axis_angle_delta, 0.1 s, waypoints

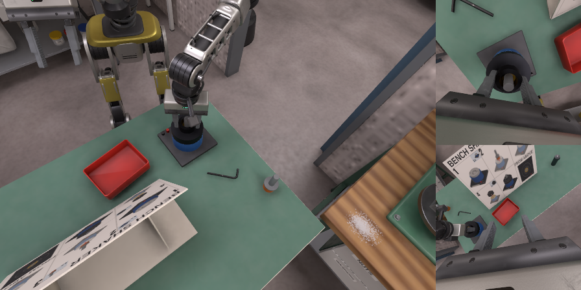R 480 -102 335, 57 -4 -82, -6 -100 0, 56. L 531 147 103, 0 0 -100, -25 -97 0, 50. Camera 948 69 741, -45 20 -87, 26 96 9

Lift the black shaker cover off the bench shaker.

right position: 0.0 0.0 0.0; rotation: 0.19 0.98 0.03 0.7
left position: 0.0 0.1 0.1; rotation: 0.00 0.00 1.00 28.0; gripper: 4.0
